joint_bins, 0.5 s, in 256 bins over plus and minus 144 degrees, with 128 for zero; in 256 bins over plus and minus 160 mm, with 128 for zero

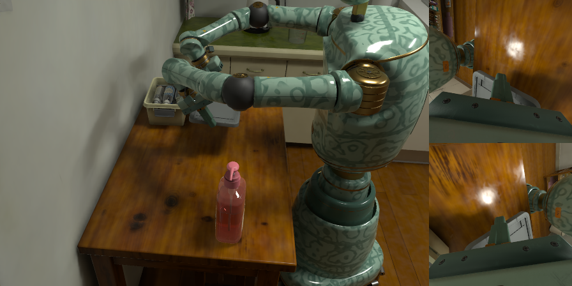R joints 101 16 -106 60 -106 127 88, 507 -136 899, -54 -2 -84, -84 1 54, 0. L joints 100 15 -103 62 -107 128 91, 497 112 909, -54 2 -84, 84 1 -54, 0. Torso joints 267. Base. Camera 325 1141 1618, 12 -79 -60, -99 -17 1

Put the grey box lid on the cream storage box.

128 128 128 128 128 128 128 0 128 128 128 128 128 128 128 0 128 120 36 131
